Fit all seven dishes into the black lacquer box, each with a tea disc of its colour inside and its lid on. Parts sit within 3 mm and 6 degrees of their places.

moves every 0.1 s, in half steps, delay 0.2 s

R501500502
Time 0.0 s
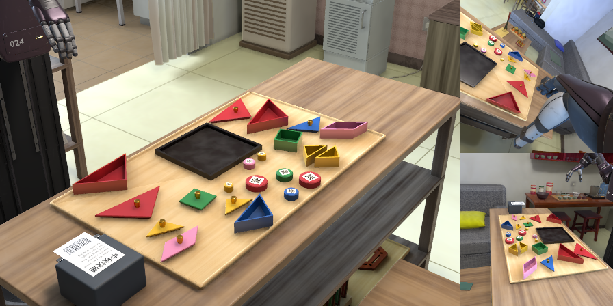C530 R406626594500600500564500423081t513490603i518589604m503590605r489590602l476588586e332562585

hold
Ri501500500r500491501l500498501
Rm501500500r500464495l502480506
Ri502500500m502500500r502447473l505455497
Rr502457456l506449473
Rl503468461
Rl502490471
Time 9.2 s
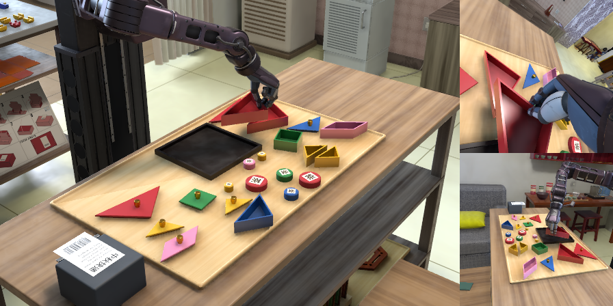C530 R517678623492600498596509527000t512534604i520543605m505543605r492535547l482535542e444607595

R377508480501522502500
R392520484499520503500e400516484
R429534489499514503500
R464542496
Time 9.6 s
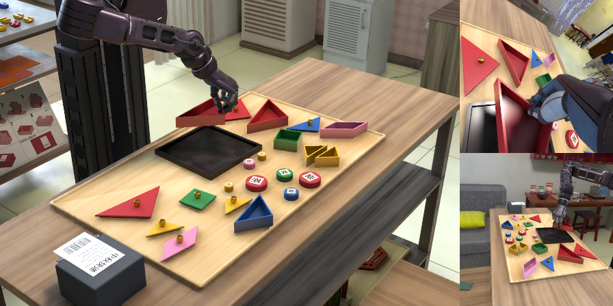C530 R495678619492600499599508513000t512534604i520543605m505543605r492535547l482535542e420606588

R488530499
R498512501
hold
hold
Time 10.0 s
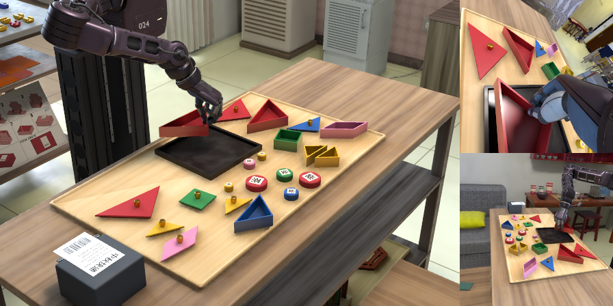C530 R485685617491600500599509507000t512534604i520543605m505543605r492535547l482535542e412611587

R499512503501502497500
R500526504503504496500t505537476i494480490r499501500
R499532503501504497500
R501528502
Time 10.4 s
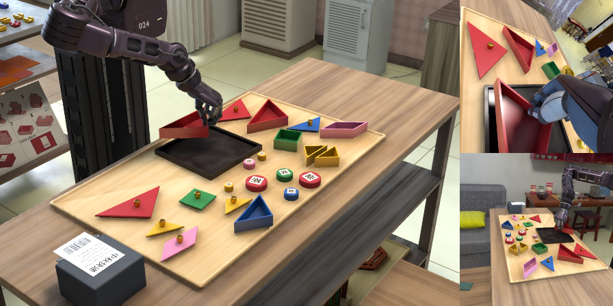C530 R485686617492600500599508507000t512534604i520543605m505543605r492535547l482535542e412612587

R501524502
R500522504
R498518505
R497512506
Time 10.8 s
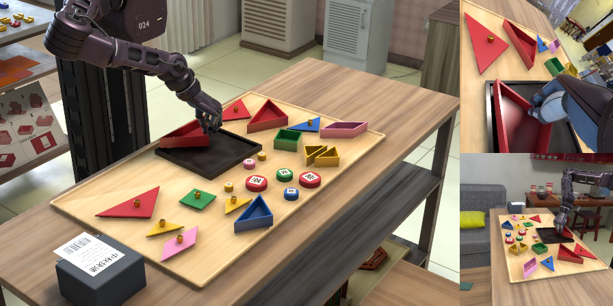C530 R485693618493600500600507505000t512534604i520543606m505543605r491536547l482535542e413617587

R497506504
hold
hold
R499498503500500500500
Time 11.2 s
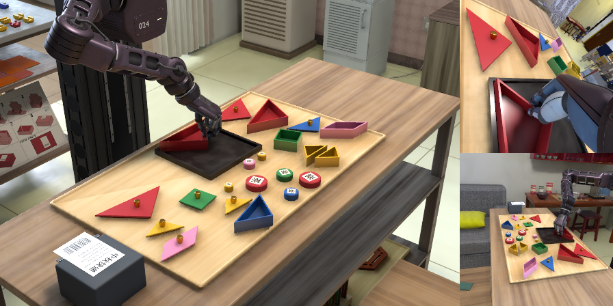C530 R485695618493600500600507505000t512534604i520543606m505543605r491536547l482535542e413619587

hold
R500498504
R503494505498502501500
R503494505497504499500
R503494505
R500498504
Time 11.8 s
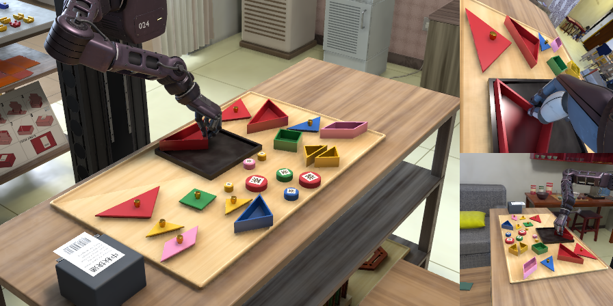C530 R485695618493600500600507504000t512534604i520543606m505543605r491536547l482535542e413619587

hold
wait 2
R501500502t502521491i497489496m499490495
Rt501500500i500499500m500499500
Rt500498500i500502500m501502500
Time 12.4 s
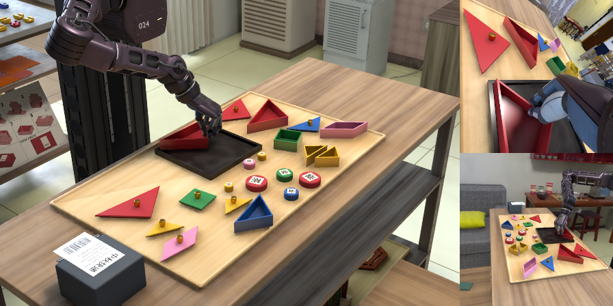C530 R485695619494600500600506503000t512534604i520543606m505543605r491536547l482535542e413619587

Rt500497500i499505501m501504500
R499490503t500492499i499512499m500511499r500500501l500500501
R499480503i500515500r501497503l501498504
R499468503t500496500i499508499m500506500r500499504l500499503
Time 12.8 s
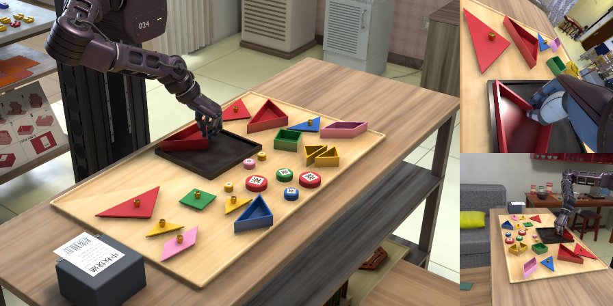C530 R485695619494600500600506503002t512530605i521545606m505545605r491536547l482535542e413619587

R505464504i499502500r500498504l501498503e501474502
R520468517500496500500r500500505l500500504e524474503
R542478530501492502500i500498500
R571488546499486503500
